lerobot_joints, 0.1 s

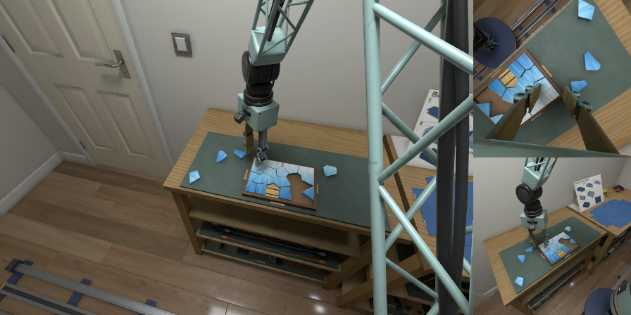R joints -27 32 116 -1 33 75, 623 304 84, -1 -2 -100, 73 68 -2, 63. Torso joints 65. Camera 57 230 674, 66 17 -73, 25 -97 0
{"j1.pos": -27.4, "j2.pos": 32.5, "j3.pos": 115.7, "j4.pos": -0.9, "j5.pos": 33.1, "j6.pos": 75.2, "grip.pos": 36, "t1.pos": 65.2}

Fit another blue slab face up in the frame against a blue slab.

{"j1.pos": -29.0, "j2.pos": 35.3, "j3.pos": 110.2, "j4.pos": 0.2, "j5.pos": 34.5, "j6.pos": 62.8, "grip.pos": 36, "t1.pos": 65.2}
